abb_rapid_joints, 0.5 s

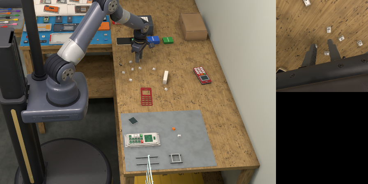R joints -39 55 75 0 51 70, 466 324 43, -1 -1 -100, -52 -85 1, 30. Torso joints 535. Base. Camera 223 -1339 1410, 11 71 -70, 99 -11 4
MoveAbsJ [-38.5,54.8,74.5,0.1,51.3,70.1], vmax, fine, tool0;
g_MoveTo 30.2;
Set_torso [535.5];
Set_base [0.0,0.0,0.0];

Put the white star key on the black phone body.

MoveAbsJ [-40.4,58.3,69.7,0.3,52.2,73.4], vmax, fine, tool0;
